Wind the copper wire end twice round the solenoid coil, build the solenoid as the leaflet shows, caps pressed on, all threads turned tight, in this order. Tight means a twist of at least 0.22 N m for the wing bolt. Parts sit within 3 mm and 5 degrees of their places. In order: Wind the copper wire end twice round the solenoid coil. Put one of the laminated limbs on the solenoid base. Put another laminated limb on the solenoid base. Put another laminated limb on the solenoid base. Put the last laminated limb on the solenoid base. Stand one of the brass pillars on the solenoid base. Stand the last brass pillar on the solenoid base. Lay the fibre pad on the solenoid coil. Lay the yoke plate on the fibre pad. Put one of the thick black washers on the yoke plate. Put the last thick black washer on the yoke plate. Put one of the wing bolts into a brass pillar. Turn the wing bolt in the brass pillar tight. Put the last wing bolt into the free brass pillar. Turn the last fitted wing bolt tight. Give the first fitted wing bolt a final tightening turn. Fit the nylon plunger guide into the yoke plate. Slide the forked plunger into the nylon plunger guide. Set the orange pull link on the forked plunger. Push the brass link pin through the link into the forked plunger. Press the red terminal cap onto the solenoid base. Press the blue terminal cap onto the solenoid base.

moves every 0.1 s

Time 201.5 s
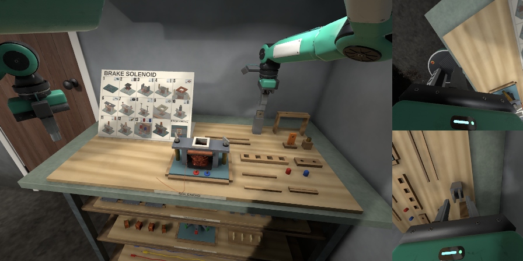C530 R572576432500600501516499599040e580499341 L399569359500600501575499566000e327527301

R498517498499497500500e491504507
R497519498
R498515500
R500509499
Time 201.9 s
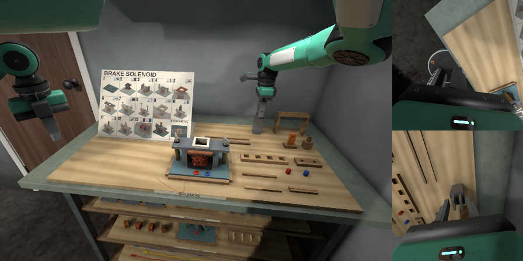C530 R571584432500600500513500599040e577501343 L399569360500600501575499566000e327527301

hold
R499498498
R499498498501500500460
hold
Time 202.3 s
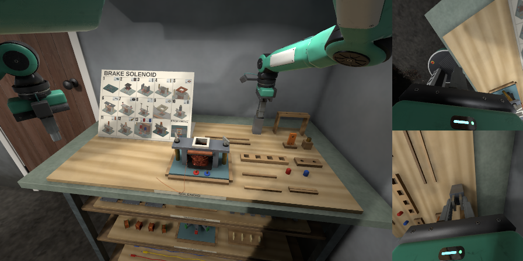C530 R571584432500600501513499599023e577501342 L399569359500600501575499566000e327527301

hold
hold
R499498498
R496492496500500500500
R490485491
